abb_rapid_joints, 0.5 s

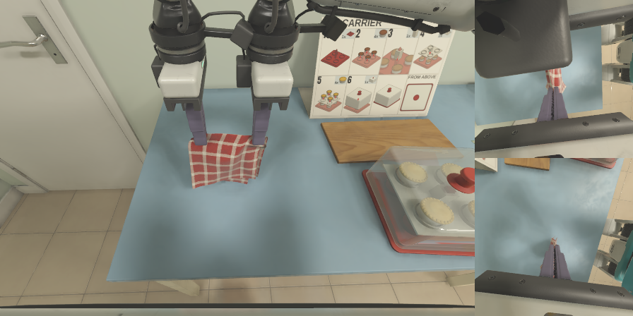R joints 105 20 -90 95 -75 93 164, 431 -43 1001, 0 0 -100, -100 -3 0, 3. L joints 123 22 -113 99 -61 78 159, 430 74 1001, 0 0 -100, -100 -2 0, 2. Torso joints 335. Base. Head 0 52. Camera 145 0 1297, 62 0 -79, 0 -100 0
T_ROB_R: MoveAbsJ [104.9,20.1,-90.3,95.3,-75.5,93.3,163.9], vmax, fine, tool0;
T_ROB_R: g_MoveTo 2.8;
T_ROB_L: MoveAbsJ [123.2,22.1,-112.8,99.0,-60.6,77.7,158.9], vmax, fine, tool0;
T_ROB_L: g_MoveTo 2.5;
Set_torso [335.4];
Set_base [0.0,0.0,0.0];
Set_head [-0.1,52.0];

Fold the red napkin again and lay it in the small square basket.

T_ROB_R: MoveAbsJ [115.5,17.9,-90.9,87.8,-65.7,97.8,159.6], vmax, fine, tool0;
T_ROB_R: g_MoveTo 4.7;
T_ROB_L: MoveAbsJ [129.5,21.0,-109.2,91.6,-53.6,87.0,154.6], vmax, fine, tool0;
T_ROB_L: g_MoveTo 0.0;
Set_head [-0.2,52.0];
